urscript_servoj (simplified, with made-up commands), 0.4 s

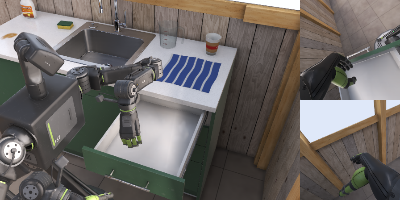R joints 37 65 -3 134 -126 79 -76, 471 -270 1098, 58 62 -54, 76 -65 6, 96, tips 15 -12 123, 21 106 124, 4 106 125, -13 107 122, -28 104 102. L joints 92 38 -70 128 93 -94 14, 333 100 972, 4 41 -91, -28 88 38, 30, tips 15 -24 124, 21 -69 126, 4 -69 125, -12 -70 122, -28 -72 109. Torso joints 333. Camera 708 -634 1832, -29 72 -63, 93 38 1
right: servoj([0.6477, 1.1272, -0.0555, 2.3464, -2.2002, 1.3802, -1.3306])
right: rq_move(0)
right: set_thumb([0.015, -0.012, 0.123])
right: set_index([0.021, 0.106, 0.124])
right: set_middle([0.004, 0.106, 0.125])
right: set_ring([-0.013, 0.107, 0.122])
right: set_little([-0.028, 0.104, 0.102])
left: servoj([1.6085, 0.6567, -1.2156, 2.2292, 1.6211, -1.6439, 0.2379])
left: rq_move(175)
left: set_thumb([0.015, -0.024, 0.124])
left: set_index([0.021, -0.069, 0.126])
left: set_middle([0.004, -0.069, 0.125])
left: set_ring([-0.012, -0.070, 0.122])
left: set_little([-0.028, -0.072, 0.109])
set_torso([0.333])

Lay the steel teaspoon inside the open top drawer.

right: servoj([0.6468, 1.1269, -0.0560, 2.3451, -2.2010, 1.3795, -1.3312])
left: servoj([1.6265, 1.0976, -0.9934, 2.3946, 1.7949, -1.6283, 0.1949])
left: set_index([0.022, -0.069, 0.125])
left: set_middle([0.004, -0.068, 0.125])
left: set_little([-0.028, -0.073, 0.110])
